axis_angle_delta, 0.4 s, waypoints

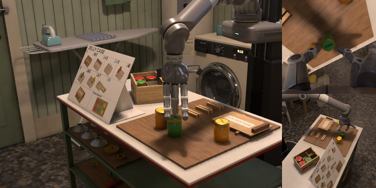R 648 477 124, 1 1 -100, 34 94 2, 53, tips 0 -39 176, 30 125 157, 0 37 178, -30 124 157. Base. Camera 1110 1615 610, -27 -91 -33, -95 29 -4

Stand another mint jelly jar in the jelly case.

position: 0.1 -0.1 -0.9; rotation: 0.96 -0.18 0.20 0.1; gripper: 6.4; thumb: 0.0 -0.5 0.0; index: 0.0 0.0 0.0; middle: 0.0 0.6 0.0; ring: 0.0 0.0 0.0
base: 0.1 0.0 0.0
